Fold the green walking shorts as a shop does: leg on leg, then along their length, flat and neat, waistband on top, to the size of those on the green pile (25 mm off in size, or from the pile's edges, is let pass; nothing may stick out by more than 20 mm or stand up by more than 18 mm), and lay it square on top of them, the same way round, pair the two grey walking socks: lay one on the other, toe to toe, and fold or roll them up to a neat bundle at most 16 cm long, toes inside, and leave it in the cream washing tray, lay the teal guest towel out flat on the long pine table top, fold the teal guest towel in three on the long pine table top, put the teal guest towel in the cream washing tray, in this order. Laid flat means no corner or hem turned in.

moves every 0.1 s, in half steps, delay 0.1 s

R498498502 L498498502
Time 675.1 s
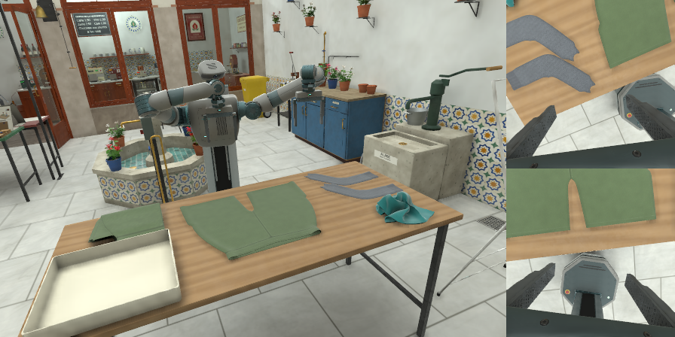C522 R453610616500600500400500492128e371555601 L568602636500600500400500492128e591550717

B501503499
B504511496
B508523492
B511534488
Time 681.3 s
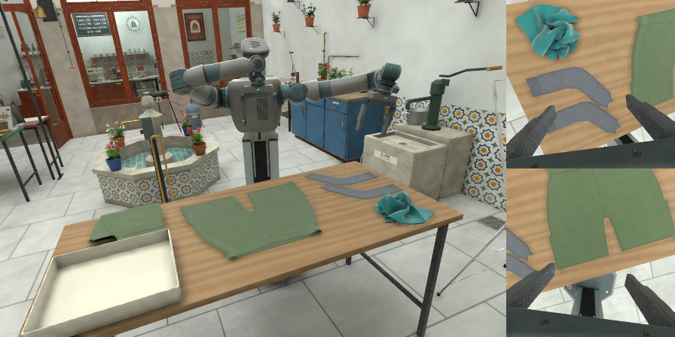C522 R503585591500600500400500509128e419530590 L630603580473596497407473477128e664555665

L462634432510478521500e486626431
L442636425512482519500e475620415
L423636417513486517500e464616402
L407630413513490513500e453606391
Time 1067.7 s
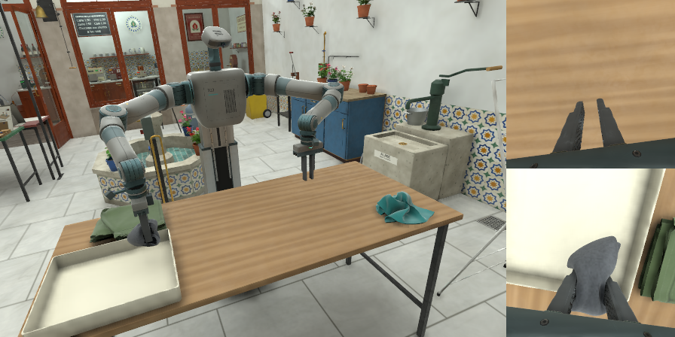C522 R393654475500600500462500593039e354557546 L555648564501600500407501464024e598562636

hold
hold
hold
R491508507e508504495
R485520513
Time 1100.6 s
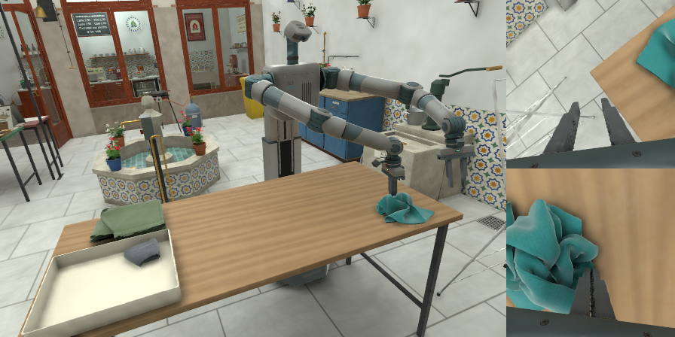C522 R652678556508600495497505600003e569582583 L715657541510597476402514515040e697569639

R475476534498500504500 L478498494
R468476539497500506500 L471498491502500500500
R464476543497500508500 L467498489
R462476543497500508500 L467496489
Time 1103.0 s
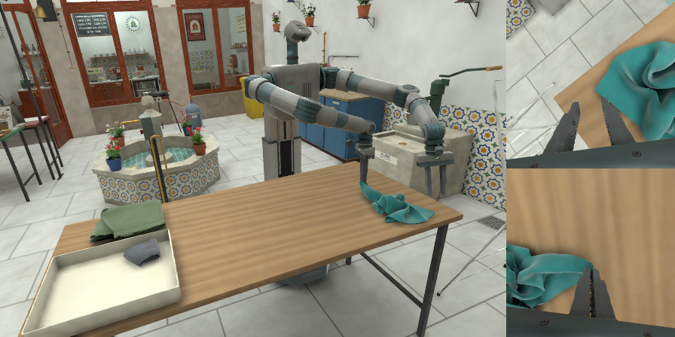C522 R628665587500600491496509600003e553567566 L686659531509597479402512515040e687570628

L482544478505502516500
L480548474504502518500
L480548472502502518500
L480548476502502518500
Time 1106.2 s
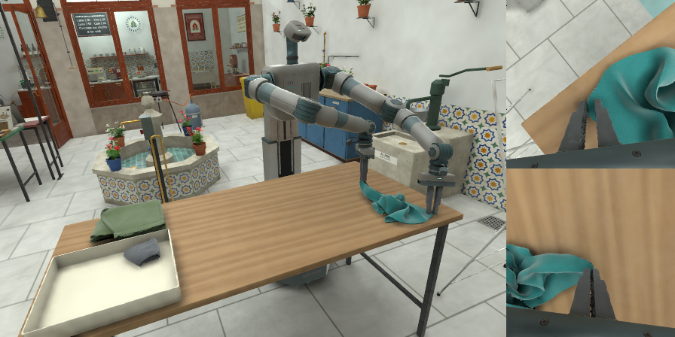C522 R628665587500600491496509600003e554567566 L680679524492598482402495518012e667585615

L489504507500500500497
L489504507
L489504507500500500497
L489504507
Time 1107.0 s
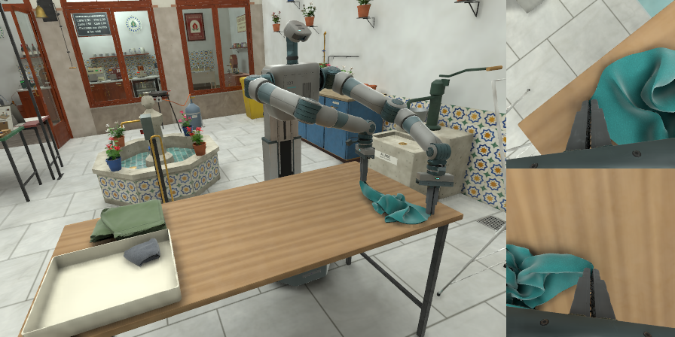C522 R628665587500600491496509600003e554567566 L679679524492598482402496517003e669585616

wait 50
R494494499 L495496508e497494494
R492488499 L495486508
R490484497 L497478508
R488482497 L499470506
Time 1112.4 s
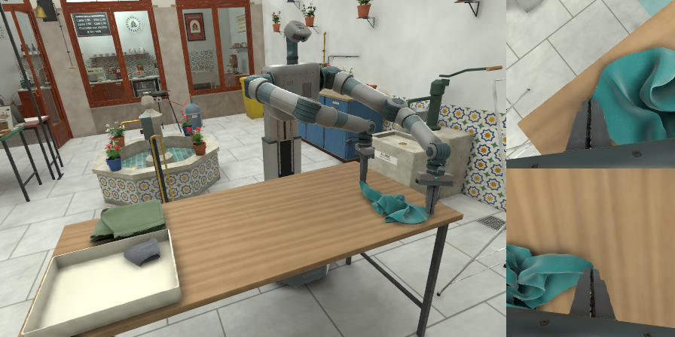C522 R628664587500600491496509600003e553566566 L678678525492598482402496517003e670584617

R488482497 L501466506
R486480497 L499464506500498500500
R478474494498498504500 L497456508500492502500
R469466491495494506500 L499446512500486504500
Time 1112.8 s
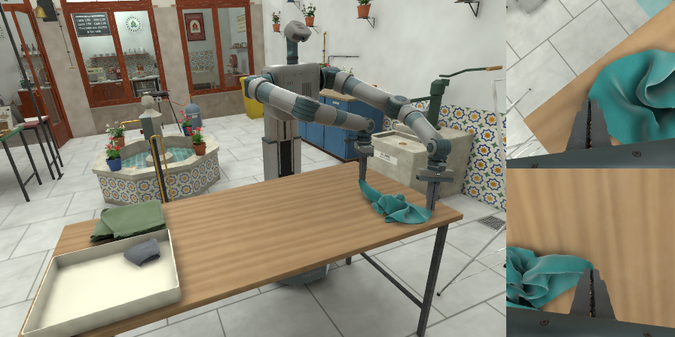C522 R626662586500600491496509600003e552564565 L679674525492598482402496517003e673581618

R463458487493492509500 L499438514499482508500
R459456486493490509500 L499434514501480508500
R459454486493490511500 L499434514501478510500
R459454486493490511500 L499434514501478508500
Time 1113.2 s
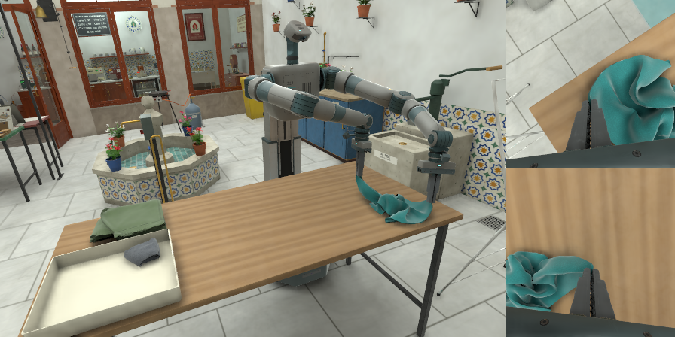C522 R621656584496599488491512599003e550559563 L679665527491598481401492507003e680577622

R459454484493490511500 L499434514501478508500
R459454486493490511500 L499434514501478508500e524466518
R457454484493490511500 L499434514501478510500
R457452484493490511500 L499432514499478510500
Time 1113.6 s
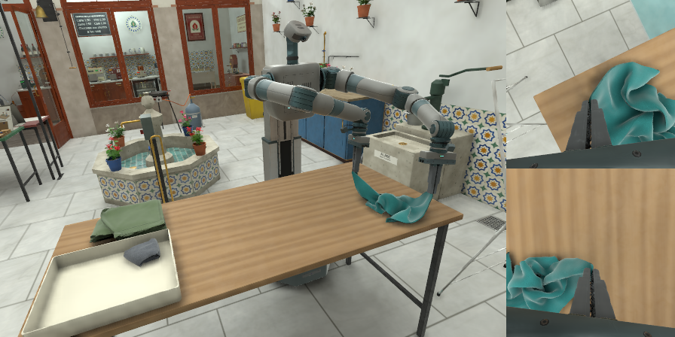C522 R615649581491598484485515598003e548553562 L679655528489597480401488495003e685572625

R457452484493490511500 L497434514499478510500
R459452484493490509500 L499434514499478508500
R460448480491490507500 L497432514497476508500
R460440474490492505500 L499430514495476508500
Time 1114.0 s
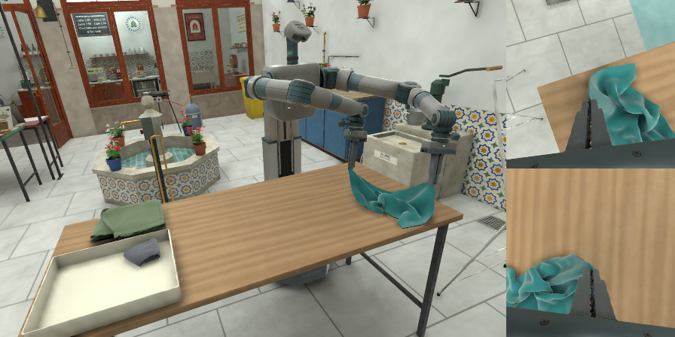C522 R609641579487597479479518596003e545546560 L680645530487597478403483483003e690566629

R461436468488492503500 L497428514491476509500
R463432467488492503500 L497428514491476509500e529470533
R463432467488492501500 L497428514491476509500
R463432467488492501500 L497426514491474509500
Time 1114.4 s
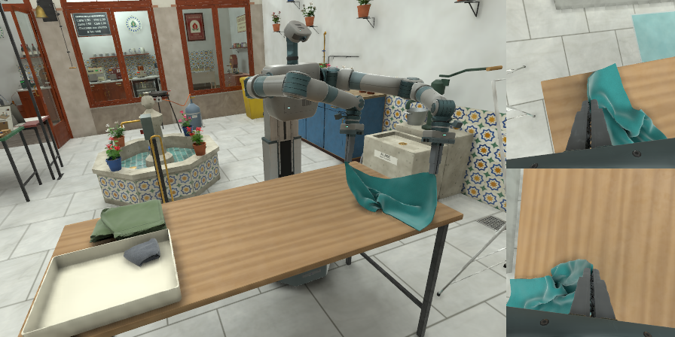C522 R603632574487595472474523594003e541538559 L679634532486595472407477471003e696562635

R461432466488492501500 L497428514491474507500
R461432466488492501500e464442499 L497428514489474507500
R463432467488492503500e462442499 L497426512489476507500
R463430465486492503500 L499428514489476509500
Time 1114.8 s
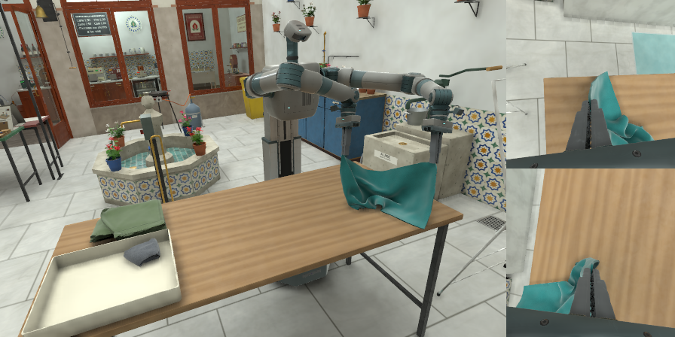C522 R597621568488593466470529591003e534529558 L679623534486593465413472459003e700557641

R463432467486492503500 L499426514489476509500
R463432467488492501500 L499428514489476509500
R463432467488492501500 L497428514491476507500e516472527
R463430467488492501500 L497428514491474507500e514472525
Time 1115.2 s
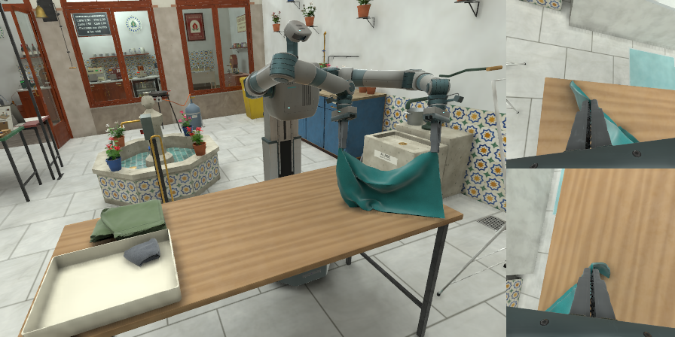C522 R592611563489590459465535587003e528520558 L680612536487590458421465450003e704553648

R463432467488492501500 L497426512491474507500e512470525
R461430466486492501500 L499428514491476509500
R463432467486492501500 L499426514489476509500
R465434469488492501500 L501430514489476507500
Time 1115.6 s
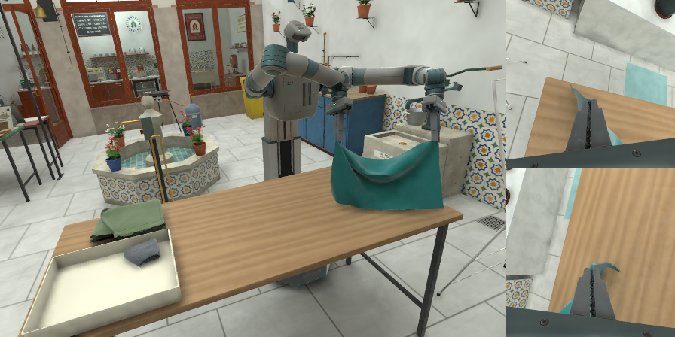C522 R586600557491587452461541582003e520513558 L680601538490587452430459442003e707548652

R474452478 L499448510
R483472486496498502500 L497470506496490504500
hold
L498496502
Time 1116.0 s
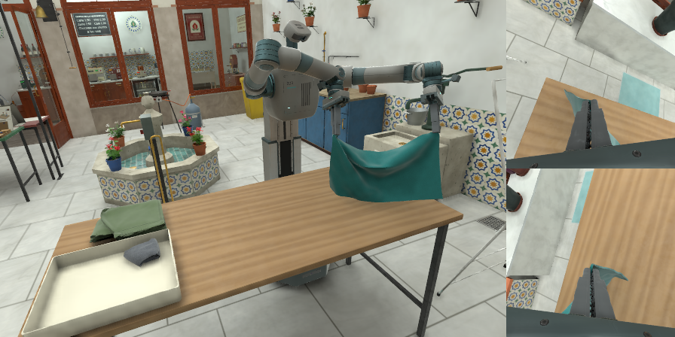C522 R583593553492585448459544580003e513508559 L680593539492585448436455437003e708546656

hold
R496498504498500500500
R496498504
L496496502
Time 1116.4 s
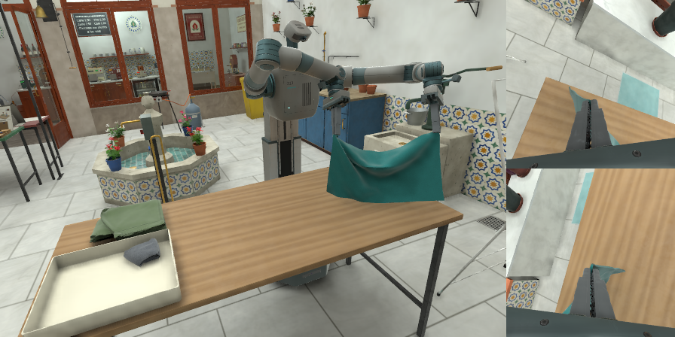C522 R583593553491585448459544580003e514507559 L680593539492585447437455437003e708546656

hold
hold
hold
L496498500
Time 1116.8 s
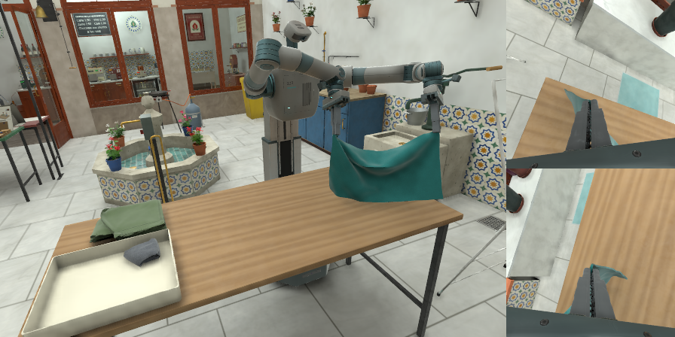C522 R583593553491585447459545579003e514507560 L680593539492585447437455437003e708546656

hold
hold
hold
hold
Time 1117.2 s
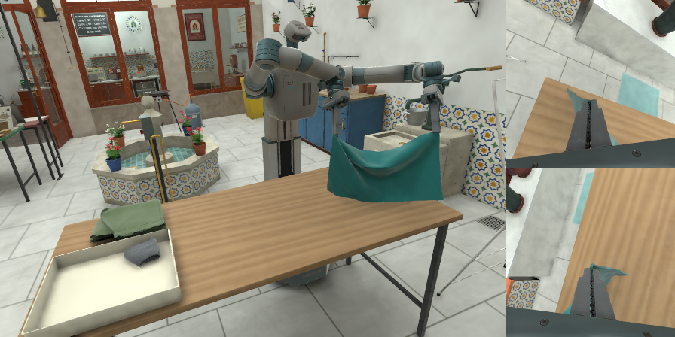C522 R583593553491585447459545579003e514507560 L680593539492585447437455437003e708546656

hold
hold
hold
hold
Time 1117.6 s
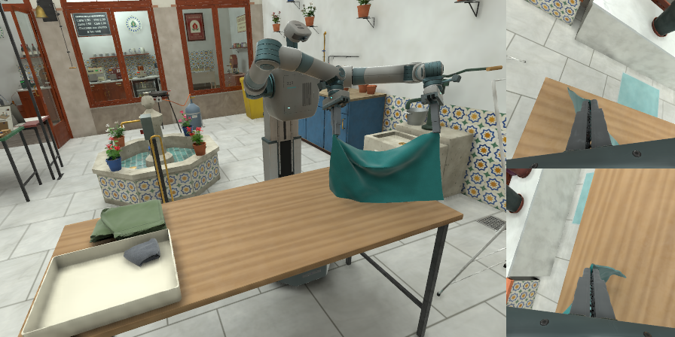C522 R583593553491585447459545579003e514507560 L680593539492585447437455437003e708546656

hold
hold
hold
hold
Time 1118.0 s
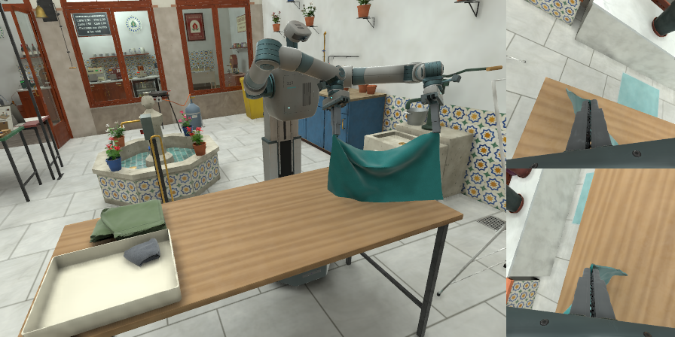C522 R583593553491585447459545579003e514507559 L680593539492585447437455437003e708546656

hold
hold
hold
hold
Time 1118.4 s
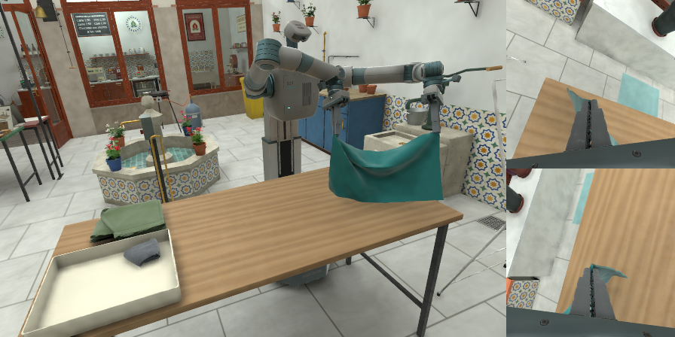C522 R583593553491585447459545579003e514507559 L680593539492585447437455437003e708546656

hold
hold
hold
hold
hold
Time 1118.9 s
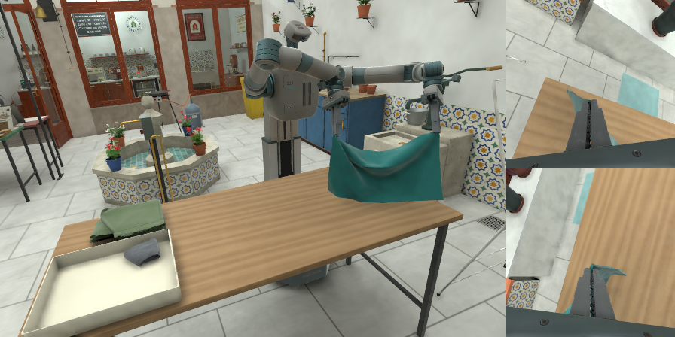C522 R583593553491585447459545579003e514507559 L680593539492585447437455437003e708546656

hold
hold
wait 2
B500500498
B499500491
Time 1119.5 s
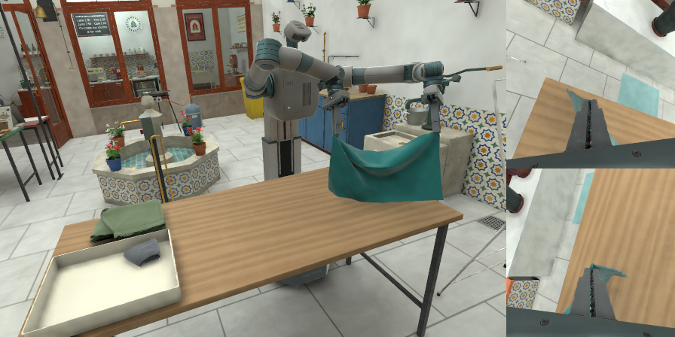C522 R583593553491585447459545579003e514507559 L680593539492585447437455437003e708546656

B498501481
L494496501 B498501472
L494496501500500498500 B497502463
L496496502 B496502454
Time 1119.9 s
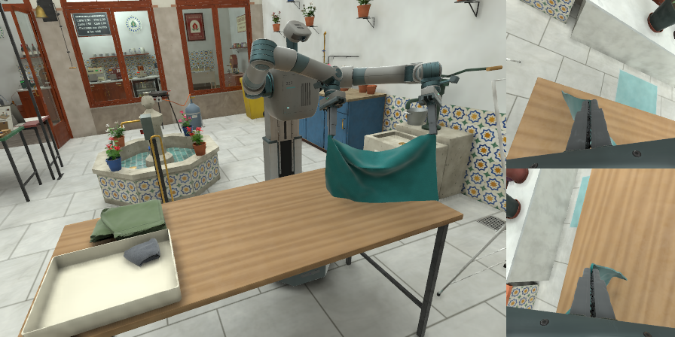C522 R576593552489585448463545581003e507507562 L673593533489585448434455440003e706546649

B495502446
B495502439
B495503432
B494503427
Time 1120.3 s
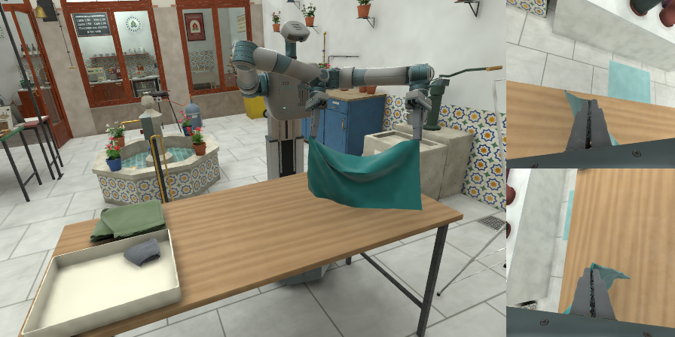C522 R555593552481585450475545586003e488507571 L647593519482585450426455451003e698546628

B494503422
B493504419
B493504416
B493504415
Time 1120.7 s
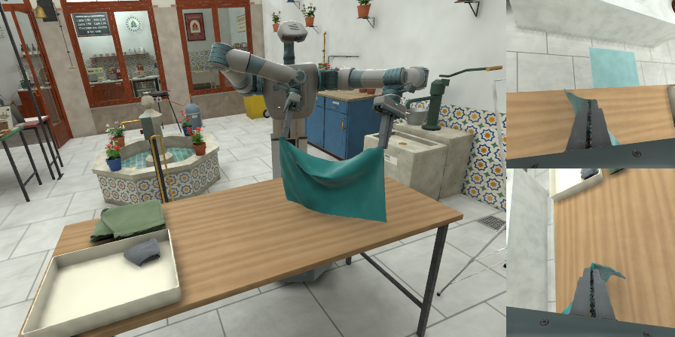C522 R523593556471585456495545589003e463507590 L606593504471585456416455468003e680546599

B493504414
B493504415
B494503417
B494503421
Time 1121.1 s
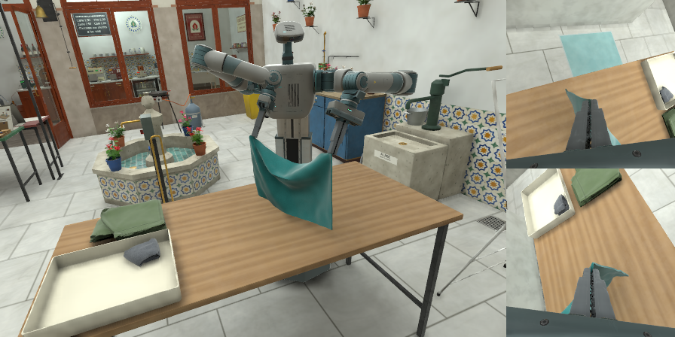C522 R495593568462585463514545588003e441507618 L565593498462585463412455487003e653546573

B494503425
B494503430
B495503436
B495503443
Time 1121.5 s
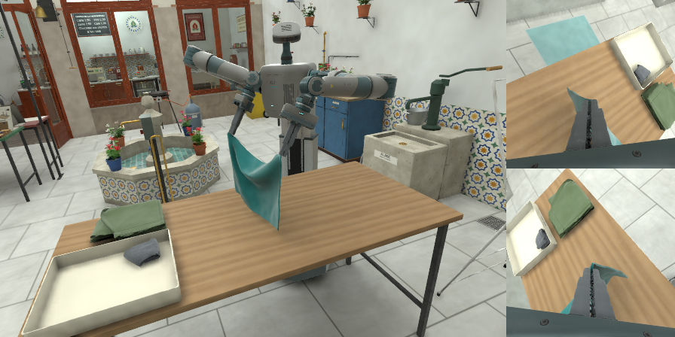C522 R468593586455585472533545583003e427507646 L520593503455585472411455507003e624546556

B496502450
B496502458
B497501468
B498501477
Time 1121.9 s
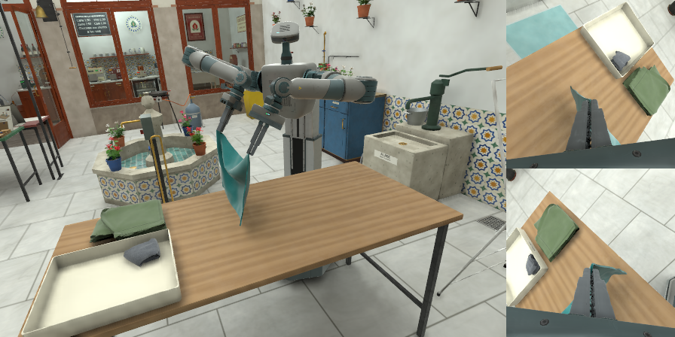C522 R451593604450585481547545576003e422507666 L488593512451585480413455522003e603546548

B499500487
hold
hold
hold
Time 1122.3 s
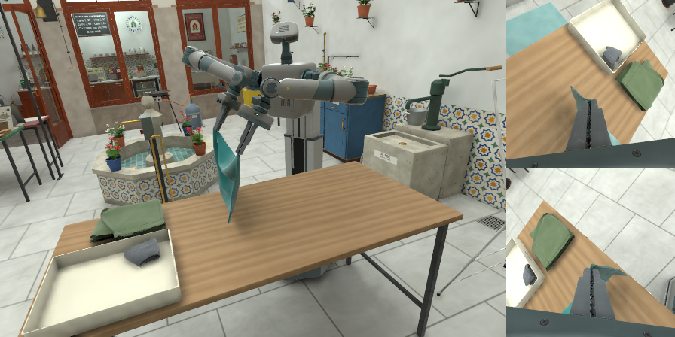C522 R447593609450585483551545574003e420507673 L480593516450585482415455526003e597546546

hold
hold
hold
hold
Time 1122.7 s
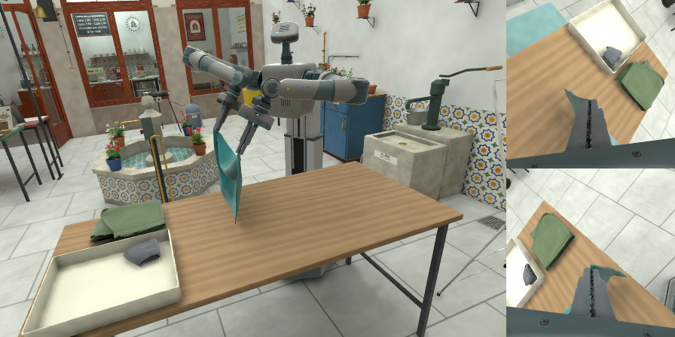C522 R447593609450585483551545574003e420507672 L480593516450585482415455526003e597546546

hold
hold
R491500493 L493498487
R481500482 L487500471
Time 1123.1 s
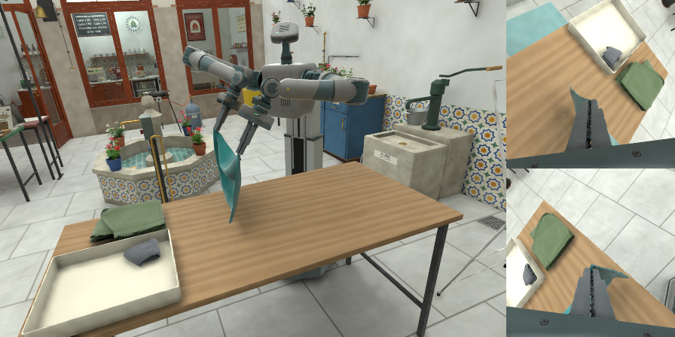C522 R447593609450585483551545574003e420507672 L480593516450585482415455526003e597546546

R472502473500500502500 L480500458500500502500
R469502469 L476502452
R471502469498500502500 L476500452
R471500469498500502500 L476498450498500504500
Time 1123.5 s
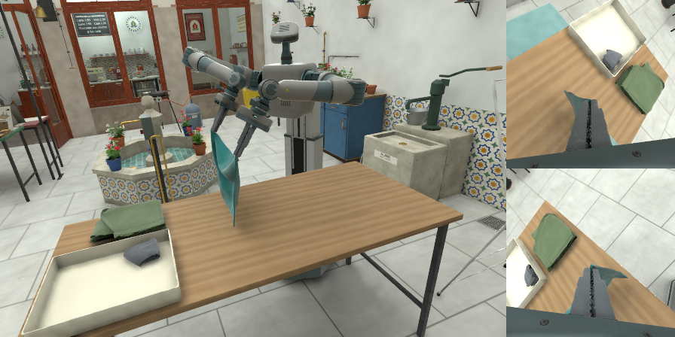C522 R444593605449584483550545574003e420509672 L478593510450585483415455526003e593547546

R471500469 L476498452
R471500469498498502500 L476498452
R471502469498498502500 L476500452498498502500
R471502469 L476500450498498502500
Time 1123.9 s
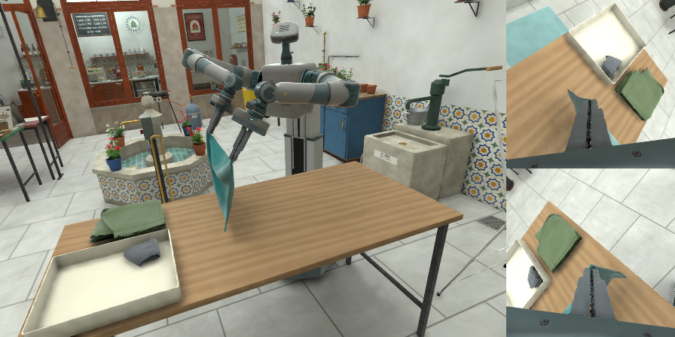C522 R439594599448584483550546574003e420510671 L474594502448584483416454527003e587548546

R469502469498500504500 L476500450
R471500469e501514490 L476500450498500502500e446500503
R471500469e505510488 L478500452498500504500
R471500469498500502500 L478500452
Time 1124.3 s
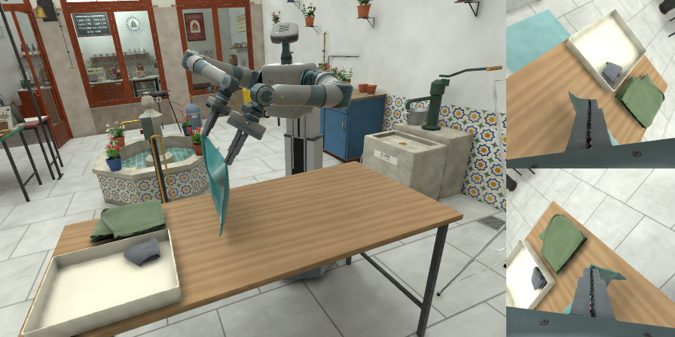C522 R434594594447583482549547573003e420512670 L470594493448583482416453526003e580548546

R471502469 L478498452
R471502469498498502500 L476498452
R469502469 L476500452498498502500
R470502471 L478500454
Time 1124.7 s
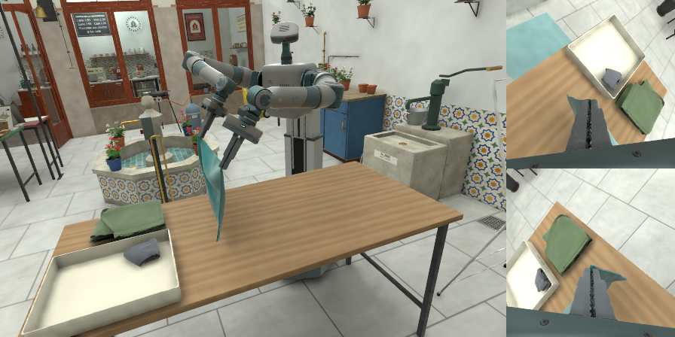C522 R430595588447583481549548573003e420513669 L467595485447583482417452527003e572548547

R478500480498500502500 L485500469
L491498483
hold
hold
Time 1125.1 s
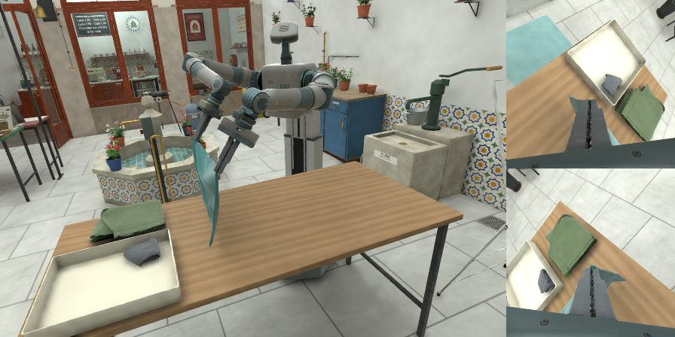C522 R426595584446582481548548573003e420515668 L463595478446582482417451526003e563548549

hold
hold
hold
hold
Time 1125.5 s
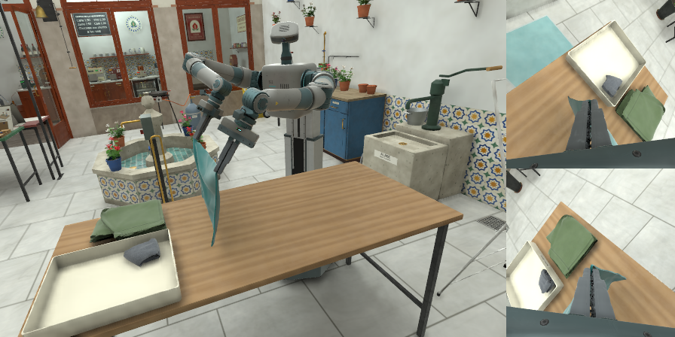C522 R426595584446582480548549573003e420515668 L463595478446582481417451526003e563548549

L501496506
hold
hold
L501496506
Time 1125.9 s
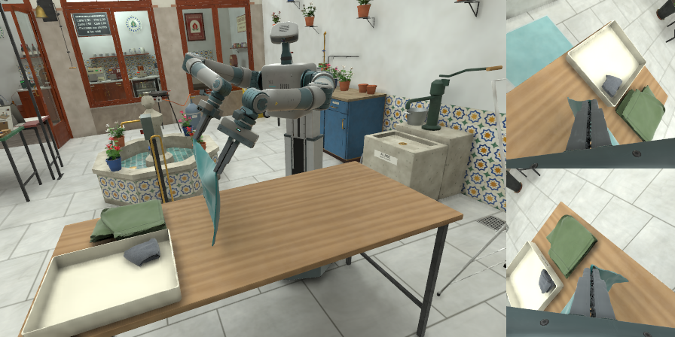C522 R426595584446582480548549573003e420515668 L463595478446582481417452526003e563548549

hold
hold
hold
hold
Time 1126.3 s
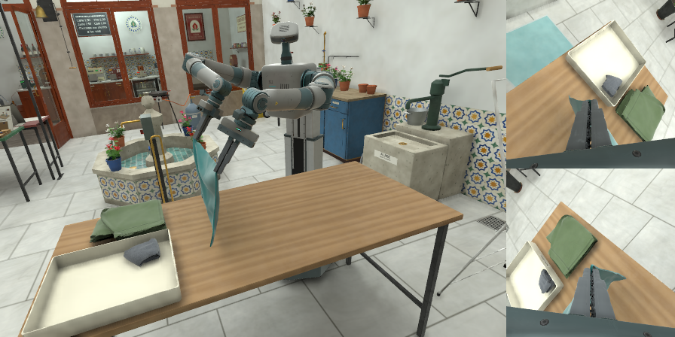C522 R426595584446582480548549573003e420515668 L463595478446582481417452526003e563548549

hold
R500498504
hold
hold
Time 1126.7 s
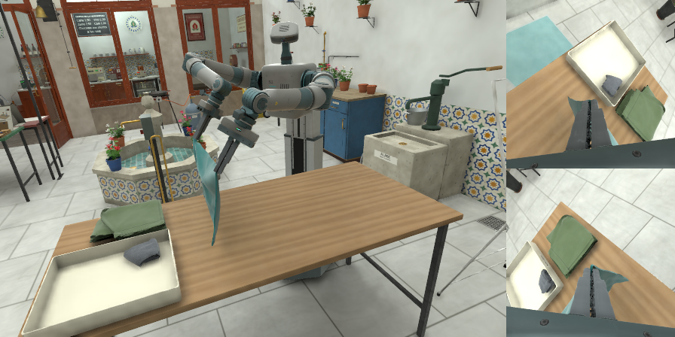C522 R426595584446582480548549573003e420515668 L463595478446582481417452526003e563548549

hold
hold
hold
hold
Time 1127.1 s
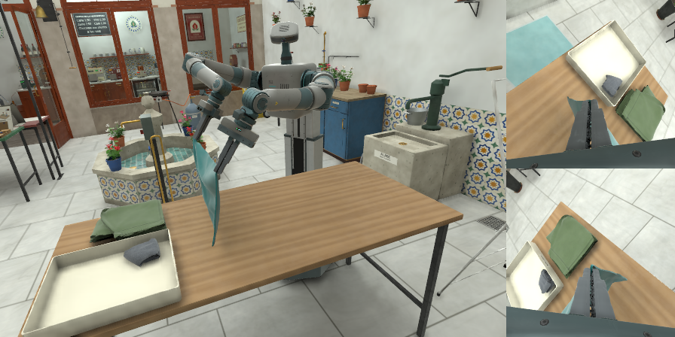C522 R426595584446582480548549573003e420515668 L463595478446582481417452526003e563548549

hold
hold
hold
hold
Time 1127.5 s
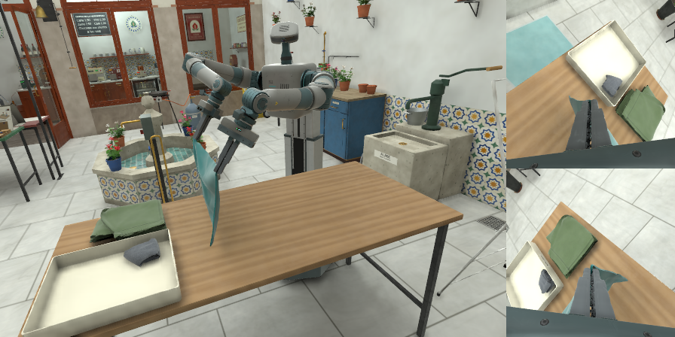C522 R426595584446582480548549573003e420515668 L463595478446582481417452526003e563548549

hold
hold
hold
hold
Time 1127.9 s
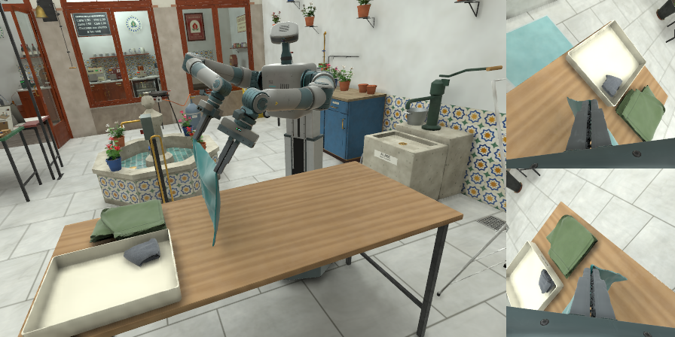C522 R426595584446582480548549573003e420515668 L463595478446582481417452526003e563548549

hold
hold
hold
hold
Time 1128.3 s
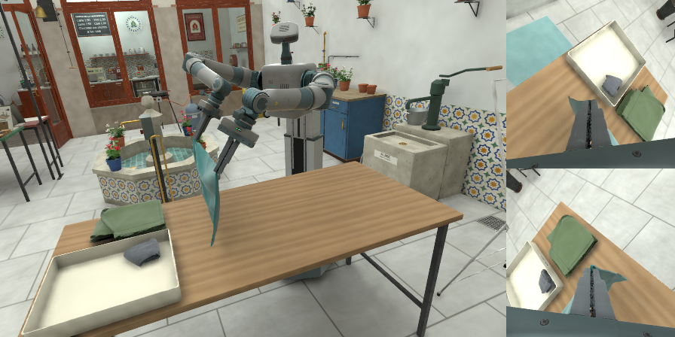C522 R426595584446582480548549573003e420515668 L463595478446582481417452526003e563548549

hold
hold
hold
hold
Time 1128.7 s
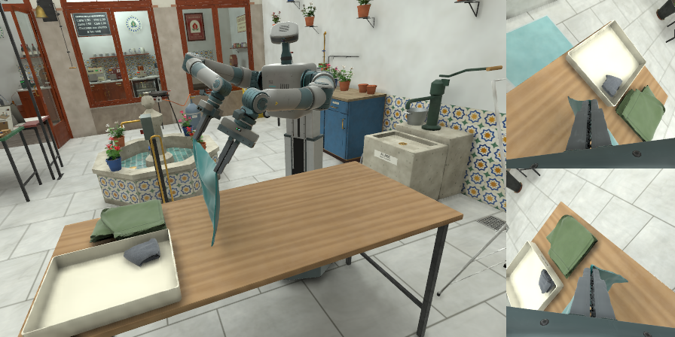C522 R426595584446582480548549573003e420515668 L463595478446582481417452526003e563548549

hold
hold
hold
hold
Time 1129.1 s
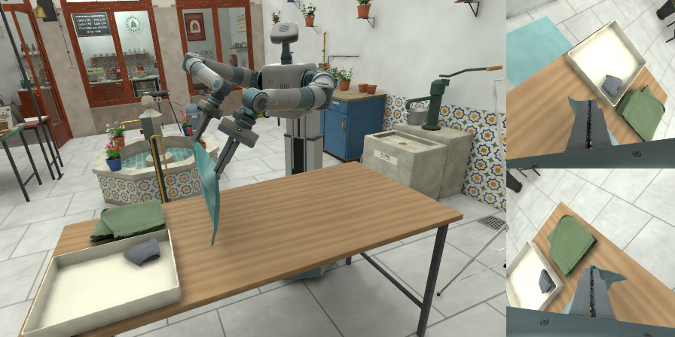C522 R426595584446582480548549573003e420515668 L463595478446582481417452526003e563548549

R503502510 L506500503
R505504516 L512504499
R508508521 L518508498
R512510521 L522510498
R520516520 L528514504
